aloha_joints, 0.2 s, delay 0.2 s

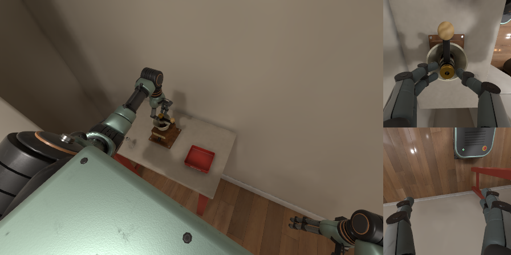R joints -9 21 116 22 -106 -81, 365 -312 169, 0 0 -100, 0 100 0, 126, tips 0 -75 146, 12 74 147, -12 74 147. L joints 21 33 76 31 -100 -6, 506 469 195, -1 0 -100, -100 -3 1, 34, tips 0 26 145, 12 -25 147, -12 -25 147. Torso joints 916. Base. Head 32 54. Camera 116 39 848, 50 31 -81, 52 -85 0
[0.363, 0.576, 1.335, 0.537, -1.737, -0.099, 0.27, 0.000, 0.026, 0.145, 0.012, -0.025, 0.147, -0.012, -0.025, 0.147, -0.151, 0.367, 2.027, 0.378, -1.845, -1.405, 1.00, 0.000, -0.075, 0.146, 0.012, 0.074, 0.147, -0.012, 0.074, 0.147, 0.916, 0.000, 0.000, 0.000, 0.550, 0.940]

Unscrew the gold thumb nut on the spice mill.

[0.364, 0.574, 1.334, 0.536, -1.735, -0.099, 0.23, 0.000, 0.022, 0.145, 0.012, -0.021, 0.147, -0.012, -0.021, 0.147, -0.151, 0.367, 2.027, 0.378, -1.846, -1.406, 1.00, 0.000, -0.075, 0.146, 0.012, 0.074, 0.147, -0.012, 0.074, 0.147, 0.916, 0.000, 0.000, 0.000, 0.549, 0.940]
